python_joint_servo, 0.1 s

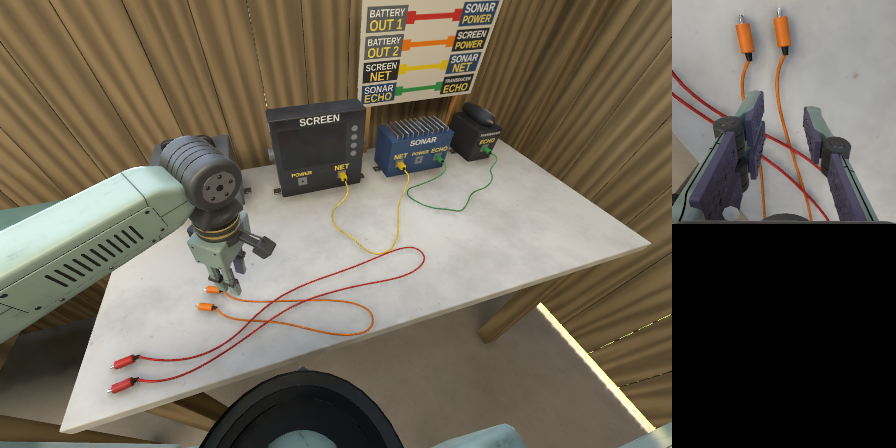R joints -81 102 71 136 76 98 64, 550 80 891, 8 12 -99, 85 -53 1, 32. Torso joints 591. Base. Head -17 47. Camera 232 -24 1321, 66 -20 -73, -30 -95 0
arm.servo_j([-1.407, 1.772, 1.237, 2.379, 1.320, 1.705, 1.118])
arm.gripper.move(0.032)
torso.move(0.591)
base.move(0.000, 0.000, 0.000)
head.move(-0.301, 0.812)

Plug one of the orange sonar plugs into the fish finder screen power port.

arm.servo_j([-1.516, 1.744, 1.272, 2.348, 1.372, 1.720, 1.173])
